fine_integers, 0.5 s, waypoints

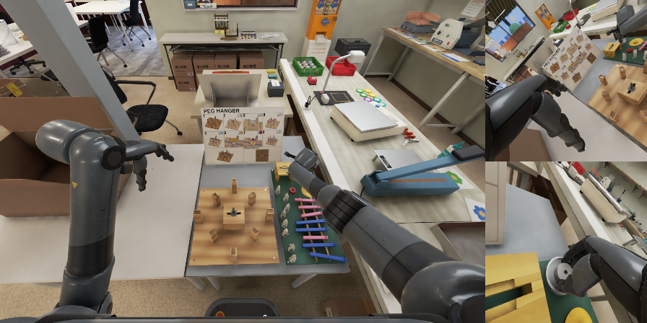R 708 -319 24, 0 0 -100, 72 -69 -1, 33, tips 16 22 123, 26 71 124, 6 72 124, -13 40 60. L 459 254 342, -1 1 -100, -94 34 1, 96, tips 17 13 122, 29 -106 123, 6 -107 125, -18 -107 121. Base. Head 0 49. Camera 129 0 759, 66 0 -75, 0 -100 0
70797,-31906,2366,-28860,-12301,41,3303,1634,2216,12346,2576,7137,12419,560,7202,12435,-1324,4020,6006,45948,25350,34230,18065,-25628,-180,9600,1685,1265,12195,2906,-10598,12349,560,-10690,12459,-1799,-10702,12099,0,0,0,-15,8484

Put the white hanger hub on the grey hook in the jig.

70375,-31306,7973,-28889,-12316,-88,1888,1741,3512,12098,2480,6492,12273,560,6595,12296,-1335,4199,5633,45997,25278,34195,18094,-25678,-185,9600,1684,1262,12196,2906,-10596,12349,560,-10688,12460,-1799,-10703,12098,-1,0,3,-15,8479
